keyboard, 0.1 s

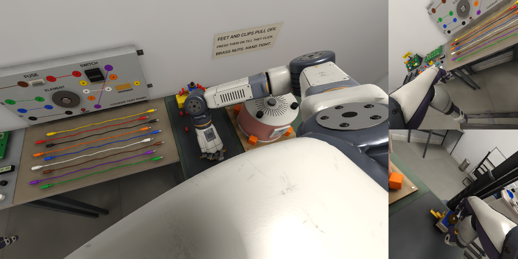R 69 673 289, -1 100 0, 47 0 -88, 17, tips 17 24 106, 17 70 108, 6 43 74, -10 40 66, -22 39 59. L -465 591 -56, 0 100 0, 56 0 -83, 96, tips 15 12 123, 21 -106 124, 4 -106 125, -13 -107 122, -28 -104 102. Base. Head -34 60. Camera 1524, 0 87 50, 100 0 0

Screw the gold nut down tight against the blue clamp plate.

R> d1 q11 x1
